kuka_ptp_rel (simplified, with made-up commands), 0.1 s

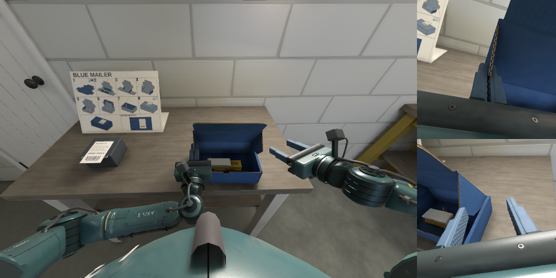R joints 25 85 -52 138 -4 -31 77, 441 -238 1006, 86 36 -36, 41 -91 7, 61. L joints 33 24 -80 113 -57 -83 88, 475 49 971, 100 3 7, 3 -100 3, 2. Torso joints 417. Base. Head 0 43. Camera 112 0 1350, 73 0 -68, 0 -100 0

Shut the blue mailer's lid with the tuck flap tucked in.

R: PTP_REL {A1 3.48, A2 -0.29, A3 0.38, A4 -0.61, A5 12.79, A6 -1.14, A7 -11.77}
L: GRIP(0.4)
